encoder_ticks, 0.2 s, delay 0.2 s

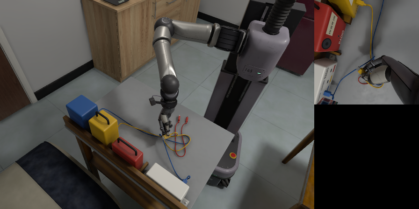R joints 116 77 51 110 88 53 -12, 505 -261 91, 66 54 -52, -32 -43 -85, 4, tips 12 39 103, 17 56 107, 2 54 108, -8 34 55. Torso joints 707. Base. Camera 992 -169 788, -65 -20 -73, -36 93 7
3365,2920,2624,3301,3053,2645,1916,4,12,39,103,17,56,107,2,54,108,-8,34,55,707,0,0,2048

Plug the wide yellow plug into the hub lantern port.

3207,2796,2682,3124,3395,2497,1441,0,13,46,100,18,50,105,2,49,106,-8,34,55,707,0,0,2048
